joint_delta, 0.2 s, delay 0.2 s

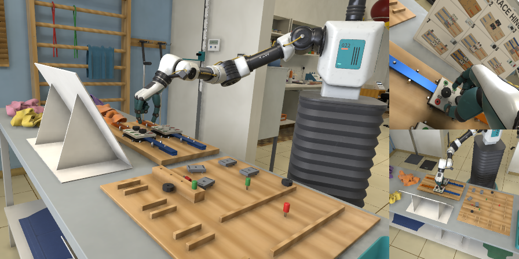R joints 15 60 76 45 -60 22, 462 -662 92, 0 -1 -100, 86 -51 1, 24, tips 15 20 124, 15 74 125, 6 44 74, -10 40 66, -22 40 59. Torso joints 332. Base. Camera 1344 -165 315, -91 -32 -24, -35 93 7

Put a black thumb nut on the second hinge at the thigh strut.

R469428670370396646501t500500500i500500499m500500500r500501499l500500499
